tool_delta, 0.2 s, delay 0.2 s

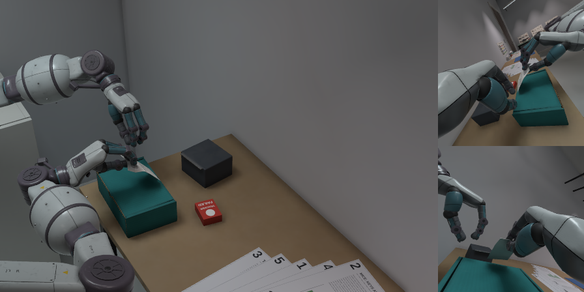R -251 1067 1394, 76 50 42, 53 -85 5, 0, tips 22 51 152, 30 66 154, 6 73 153. L -254 1084 1523, 20 91 -35, -68 39 62, 15, tips 22 -40 153, 30 -75 155, 6 -76 154. Base. Camera 1235, 0 59 81, 100 0 0

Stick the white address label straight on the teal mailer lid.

R496484507500501509500t501508497i500493497m500498499 L500500500500500500501t500500500i500500500m500500500 B500500500
